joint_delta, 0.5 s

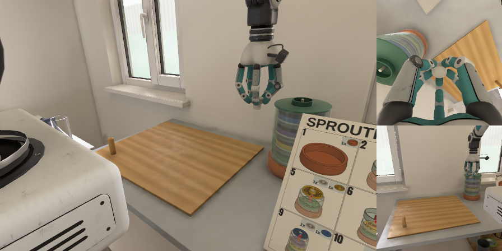R joints -1 35 88 0 57 -89, 657 7 264, 0 0 -100, 0 100 0, 28, tips 0 -22 146, 21 -7 146, 13 18 146, -13 18 146, -21 -7 146. Torso joints 734. Base. Camera 81 -272 434, 67 64 -36, 67 -74 -6

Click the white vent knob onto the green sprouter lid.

R549649188499661452485t500508496i489504494m493491494r507490494l511504494 B500500500
